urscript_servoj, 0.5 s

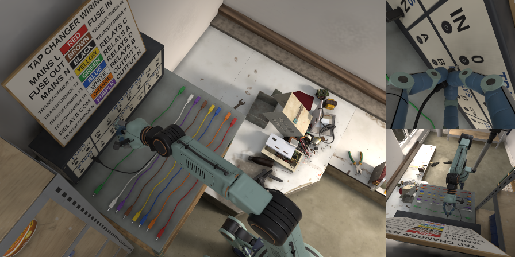R joints 7 7 87 21 24 36, 682 -47 145, 76 3 -65, 36 -85 38, 3, tips 0 -12 145, 3 2 141, -11 7 146. Torso joints 20. Base. Camera 298 244 1246, 16 -36 -92, -84 -54 7
servoj([0.1290, 0.1147, 1.5234, 0.3604, 0.4254, 0.6242])
rq_move(250)
set_thumb([0.000, -0.012, 0.145])
set_index([0.003, 0.002, 0.141])
set_middle([-0.011, 0.007, 0.146])
set_torso([0.020])
set_base([0.000, 0.000, 0.0000])

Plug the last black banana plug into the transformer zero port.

servoj([0.1333, 0.1186, 1.5250, 0.4004, 0.4159, 0.5835])
rq_move(255)
set_thumb([-0.001, -0.004, 0.142])
set_middle([-0.002, -0.003, 0.139])
